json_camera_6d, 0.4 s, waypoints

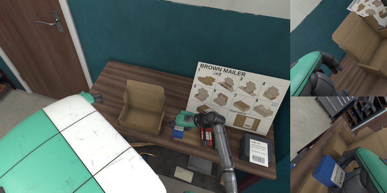R 164 149 986, -6 38 92, -96 -27 5, 47, tips 15 15 124, 23 76 125, 6 77 125, -10 42 56, -22 42 51. L -230 45 958, 23 21 95, -69 73 0, 43, tips 15 -17 124, 23 -75 125, 6 -76 125, -10 -40 66, -21 -39 60. Base. Camera 1737, -1 -61 -79
{"right": {"position": [0.164, 0.149, 0.986], "rotation": [-0.273, 0.884, -0.380, -0.960, -0.273, 0.054], "gripper": 0.047, "thumb": [0.015, 0.015, 0.124], "index": [0.023, 0.076, 0.125], "middle": [0.006, 0.077, 0.125], "ring": [-0.010, 0.042, 0.056], "little": [-0.022, 0.042, 0.051]}, "left": {"position": [-0.230, 0.045, 0.958], "rotation": [0.691, 0.651, -0.314, -0.686, 0.728, 0.001], "gripper": 0.043, "thumb": [0.015, -0.017, 0.124], "index": [0.023, -0.075, 0.125], "middle": [0.006, -0.076, 0.125], "ring": [-0.010, -0.040, 0.066], "little": [-0.021, -0.039, 0.060]}, "base": [0.000, 0.000, 0.000]}

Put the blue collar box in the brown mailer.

{"right": {"position": [0.068, 0.135, 0.979], "rotation": [-0.256, 0.887, -0.384, -0.964, -0.261, 0.040], "gripper": 0.032, "thumb": [0.017, 0.035, 0.120], "index": [0.023, 0.066, 0.124], "middle": [0.006, 0.067, 0.123], "ring": [-0.010, 0.044, 0.055], "little": [-0.021, 0.042, 0.052]}, "left": {"position": [-0.230, 0.045, 0.958], "rotation": [0.691, 0.651, -0.314, -0.686, 0.728, 0.001], "gripper": 0.043, "thumb": [0.015, -0.018, 0.124], "index": [0.023, -0.075, 0.125], "middle": [0.007, -0.075, 0.125], "ring": [-0.010, -0.040, 0.066], "little": [-0.021, -0.039, 0.059]}, "base": [0.000, 0.000, 0.000]}
